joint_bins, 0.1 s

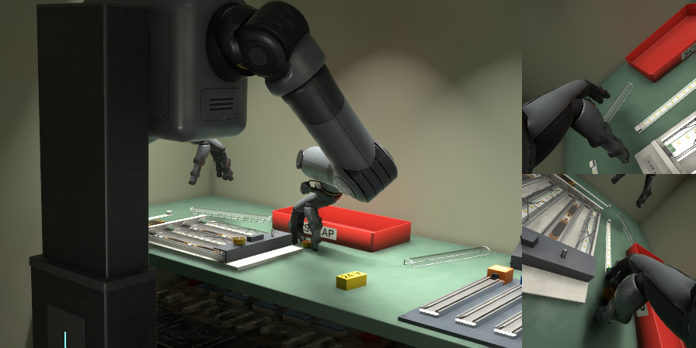R joints 32 24 -54 87 51 -52 -19, 531 36 876, 0 0 -100, 35 94 0, 52, tips 17 10 123, 27 82 125, 6 77 124, -13 40 66. L joints 0 27 3 111 28 -73 2, 540 362 986, 1 -1 -100, -100 10 -1, 96, tips 17 13 122, 29 -106 123, 6 -107 125, -18 -107 121. Torso joints 796. Base. Camera -890 -1035 1331, 75 64 -16, 65 -76 2

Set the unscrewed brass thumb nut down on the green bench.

129 130 130 134 128 123 131 124 128 131 128 128 127 128 128 126 128 128 128 128 128 128 128 128 128 128 128 255 128 128 128 128 128 128 128 128 128 128 128 128 128 128 128 128
